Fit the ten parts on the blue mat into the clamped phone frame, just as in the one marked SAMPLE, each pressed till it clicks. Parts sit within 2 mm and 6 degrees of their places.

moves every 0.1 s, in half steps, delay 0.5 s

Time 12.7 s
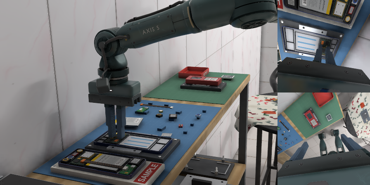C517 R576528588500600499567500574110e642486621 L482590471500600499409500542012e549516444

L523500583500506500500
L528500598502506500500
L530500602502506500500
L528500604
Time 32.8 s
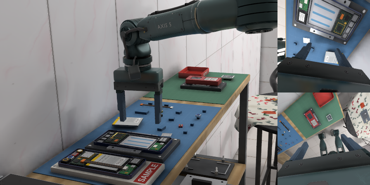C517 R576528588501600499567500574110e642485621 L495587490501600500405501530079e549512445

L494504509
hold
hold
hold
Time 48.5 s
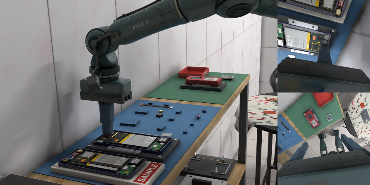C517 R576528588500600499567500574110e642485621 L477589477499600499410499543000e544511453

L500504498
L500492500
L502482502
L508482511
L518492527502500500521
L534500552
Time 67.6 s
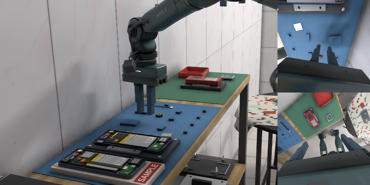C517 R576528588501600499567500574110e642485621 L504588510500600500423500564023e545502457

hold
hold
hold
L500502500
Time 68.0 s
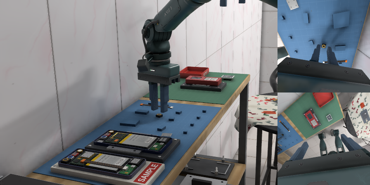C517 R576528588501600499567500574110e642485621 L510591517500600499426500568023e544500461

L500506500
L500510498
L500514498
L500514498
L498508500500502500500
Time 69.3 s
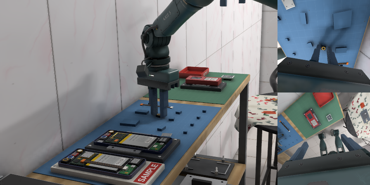C517 R576528588501600499567500574110e642485621 L509594517500600500427500568023e543501462

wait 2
L500494500
L498486498
L490472488500498500500
L480464474500494500500
L461468451500490500500
L445480428498486500500
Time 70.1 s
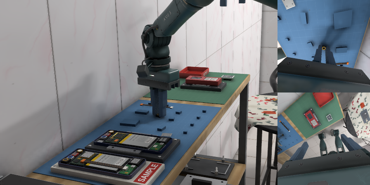C517 R576528588501600499567500574110e642485621 L509594517500600500427500568013e543501461

L437492415498484500500
L434500410500484502500
L432502410500484502500e503520482
L432502410498484500500
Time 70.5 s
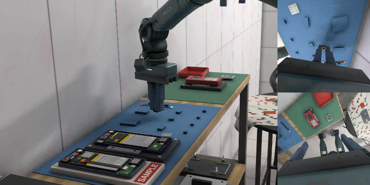C517 R576528588501600499567500574110e642485621 L506587513500600501425500566013e546501456

L432502410498484500500
L435506412498484500500
L444508424498486502500
L458508445498490502500
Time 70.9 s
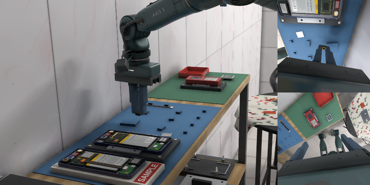C517 R576528588501600499567500574110e642485621 L492586494500600501417500556013e548507449

L477506470500494502500
L490504488
hold
hold
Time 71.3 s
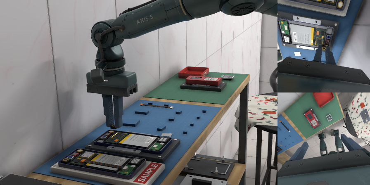C517 R576528588501600499567500574110e642485621 L478587475501600501411500546013e545511451

hold
hold
hold
L500504500
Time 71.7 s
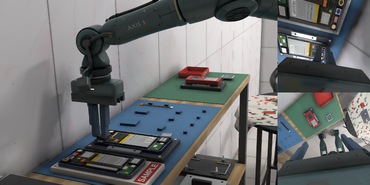C517 R576528588501600499567500574110e642485621 L473588469500600501410500543013e544513453

L500506502
L500506502
L500506500
hold
hold
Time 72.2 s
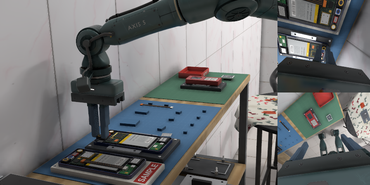C517 R576528588501600499567500574110e642485621 L473588469500600500410500543013e544513453

hold
L500502500500500498507
hold
hold
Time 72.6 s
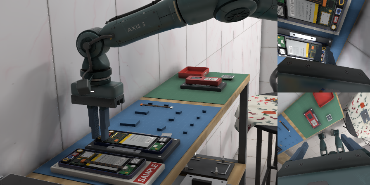C517 R576528588501600499567500574110e642485621 L473589469500600500410500543013e544513453

hold
L500494500
L500488502
L500488500498500502480
hold
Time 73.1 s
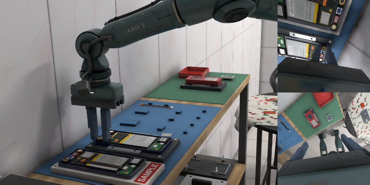C517 R576529588501600499567500574110e642485621 L473590469501600500410500543020e543513453

L500500500500500500500
hold
hold
hold
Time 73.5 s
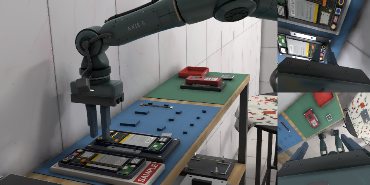C517 R576528588501600499567500574110e642485621 L473588469500600500410500543020e543513453

hold
L500504500
L500510500
L500516500
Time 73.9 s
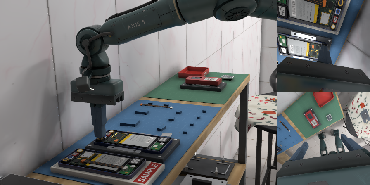C517 R576528588501600499567500574110e642485621 L473588469500600500410500543000e544513453

L502516500
L502518500
hold
L502518498
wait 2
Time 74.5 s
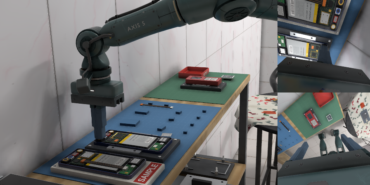C517 R576528588500600499567500574110e642485621 L473589469500600500410500543000e543513453

L502512500
L502506500
L502494500
L504486501
L515486505500498500500
L533494511500496500533
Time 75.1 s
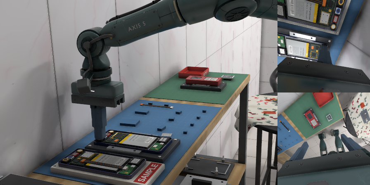C517 R576528588500600499567500574110e642485621 L473589469499600499410500543000e543513453

L550498518502494500500
L559500522502492500500
L563500525500490500500e533504457
L570502528500490500500e531470475
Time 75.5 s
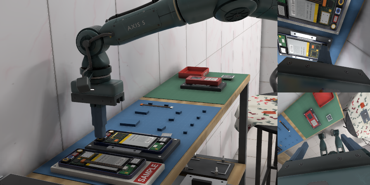C517 R576529588501600499567500574110e642485621 L474587469500600499410500543000e545512451

L582504530500490500500e533450481
L590510529502488498500e533454483
L589516529502488498500e528462488
L577520525500488498500e521468495
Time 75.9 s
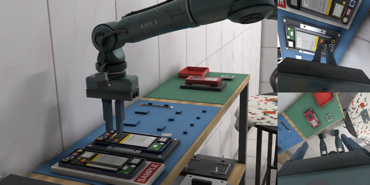C517 R576528588501600499567500574110e642486621 L485587473500600500407500538025e552514441

L550516516
L521510508500498498500
L506504501
hold
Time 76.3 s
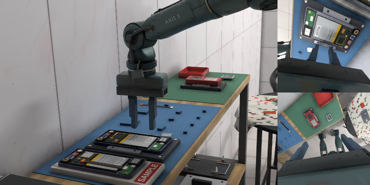C517 R576528588501600499567500574110e642485621 L501588479499600500405499531033e557506438

hold
hold
hold
L500504500
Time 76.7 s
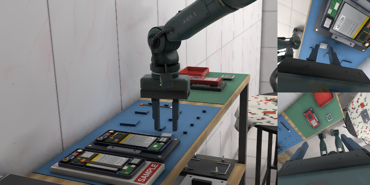C517 R576528588501600499567500574110e642485621 L512591482500600500403500525033e560501437

L500506500500498500500
L500512500
L500514500
L498512500
L498508502
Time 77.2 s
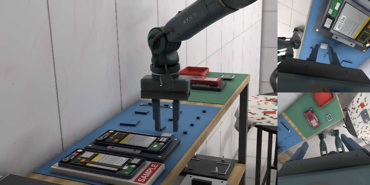C517 R576528588501600499567500574110e642485621 L512592482500600500403500525033e560501437

L500504502
hold
L500500500500500500488
hold
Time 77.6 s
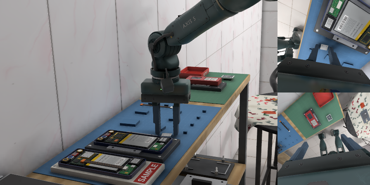C517 R576528588501600499567500574110e642485621 L512594482500600500403500524033e559503437

hold
hold
hold
L500500500500500500497
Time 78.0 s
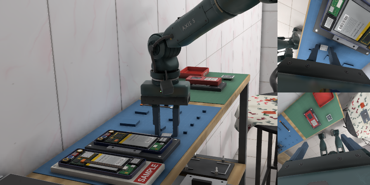C517 R576528588501600499567500574110e642485621 L512595482500600500403500525033e559503437

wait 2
L500494500
L500486500500498500500
L492472497500488500500
L481462495500474500500
L461468490500448500500e494494509
L446482485500424500500e484504514
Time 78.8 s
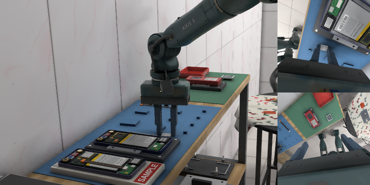C517 R576528588501600499567500574110e642485621 L512594482500600500403500524023e559503437

L436494481500412500500e475516516
L434500481500408502500e470520519
L432504481500406502500e469518525
L434506481500410500500e466514533
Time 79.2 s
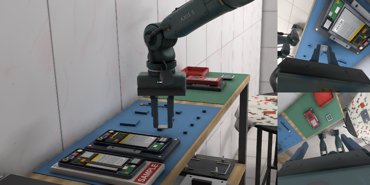C517 R576528588501600499567500574110e642486621 L507588481500600500400500503023e560501438

L446510483500424500500
L458510487498440502500
L477506494498466502500
L490502498500488502500
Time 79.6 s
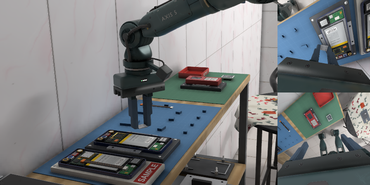C517 R576529588501600499567500574110e642485621 L493587477500600500422500438023e553505443

hold
hold
hold
hold
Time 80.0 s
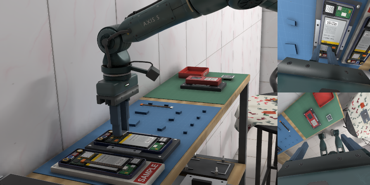C517 R576529588501600499567500574110e642485621 L484589475501600500456500410023e548507449

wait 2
L498502498
hold
L498504498
L498504500
L500504500
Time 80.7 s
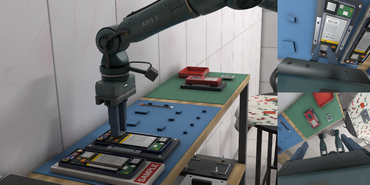C517 R576528588501600499567500574110e642485621 L484589475500600500457500410023e548507449

hold
hold
hold
L500502500500500500507
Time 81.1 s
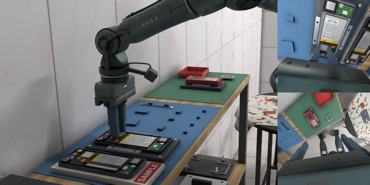C517 R576528588501600499567500574110e642485621 L483589474500600500457500410023e548507449

hold
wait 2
L500498500
L500492500
L500490500500500500470
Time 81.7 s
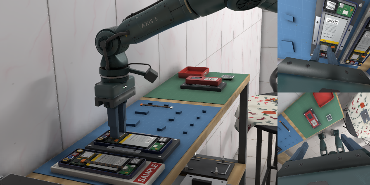C517 R576528588501600499567500574110e642485621 L483590474500600500457500410030e548507449

hold
hold
L500500500
hold
hold
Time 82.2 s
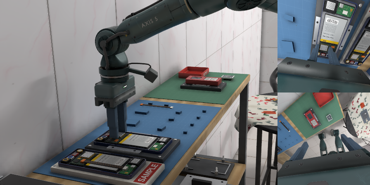C517 R576529588501600499567500574110e642485621 L483589474500600500457500410030e548507448

hold
L500504500
L500510500
L500514500
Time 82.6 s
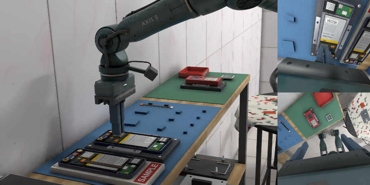C517 R576528588501600499567500574110e642485621 L483588474500600500457500410001e548507448

L500516500
L500520498
hold
hold
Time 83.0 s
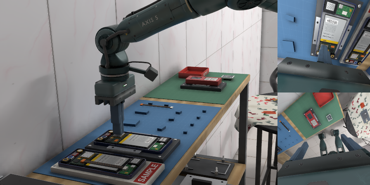C517 R576528588501600499567500574110e642485621 L483589474500600500457500410000e548507448

hold
hold
L500512498
L500506498
L500494500
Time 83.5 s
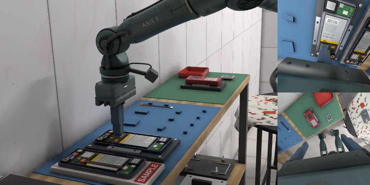C517 R576528588500600499567500574110e642485621 L483589474500600500457500410000e548507449

L502484502
L506484515
L513492534500500500518
L525500569e493474527
L538500600e492466539
L546498617e488466549
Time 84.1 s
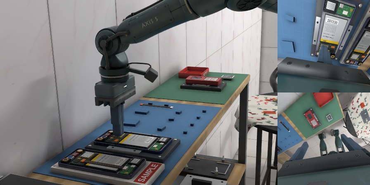C517 R575529588501600499567500574110e642485621 L483589474500600500457500410000e548507448

L547500621502500500500e484468558
L547502623e485468568
L549502624e485472577
L549506624e484478585
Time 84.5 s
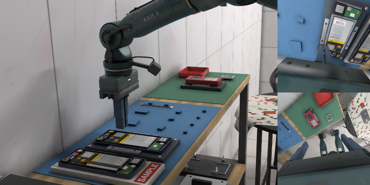C517 R575529588501600499567500574110e642486621 L487587485500600500457500410015e547502453

L545512619e483494578
L538516600e484510562
L528518576e487518544
L515514543e489518520
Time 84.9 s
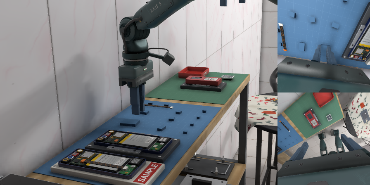C517 R576528588501600499567500574110e642485621 L496587509500600500457500410018e545496464

L506508515e494512501
L500502502e497508493
Le499504496
hold
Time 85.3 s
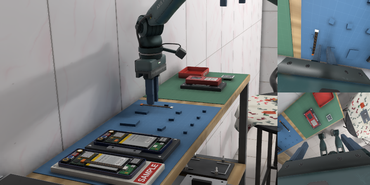C517 R576529588501600499567500574110e642486621 L507590536500600499457499410018e540496484

hold
hold
L498504500
L498506500
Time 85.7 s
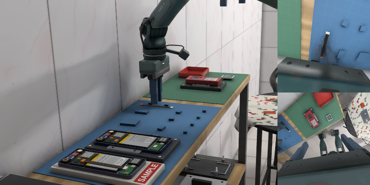C517 R576529588501600499567500574110e642485621 L508592540500600500457500410018e539497484

L498510500
L498514500
L498512500
L498508500
L500504500
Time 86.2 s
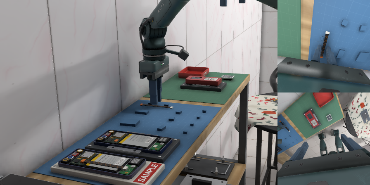C517 R576528588501600499567500574110e642485621 L508592540500600500457500410018e539498484

hold
L500500500502500500490
hold
hold
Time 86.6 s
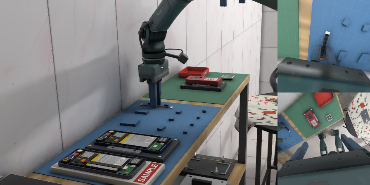C517 R576528588501600499567500574110e642485621 L508594539500600500457500410018e538499485

hold
hold
L500500500500500500497
hold
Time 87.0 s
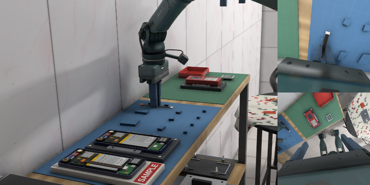C517 R576528588501600499567500574110e642485621 L508595539500600501457501410010e538499484

hold
L500494500
L500486498
L498474486
L493464466
L485468431
L480480401
L480494387
